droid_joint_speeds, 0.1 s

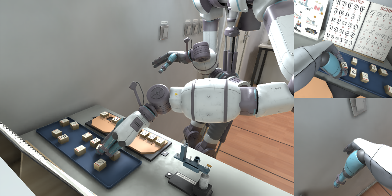R joints -9 12 -54 137 -75 -107 133, 335 -85 145, 82 -3 -58, -4 -100 0, 119, tips 21 -14 152, 30 130 154, 6 130 155. L joints 18 55 -35 104 -3 -58 137, 671 433 26, 66 -26 -71, -37 -93 0, 13, tips 22 -33 153, 23 -79 154, 9 -54 90. Torso joints 568. Base. Camera 684 1030 474, -23 -88 -41, -97 23 4

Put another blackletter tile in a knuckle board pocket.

[0.00, 0.00, 0.00, 0.00, 0.00, 0.00, 0.00, 0.00, 0.000, 0.000, 0.000, 0.000, 0.000, 0.000, 0.000, 0.000, 0.000, 0.03, 0.08, 0.04, 0.11, 0.13, 0.00, -0.11, 1.00, 0.000, 0.000, 0.000, 0.000, 0.000, 0.000, 0.000, 0.002, -0.015, 0.000, 0.000, 0.000, 0.00]
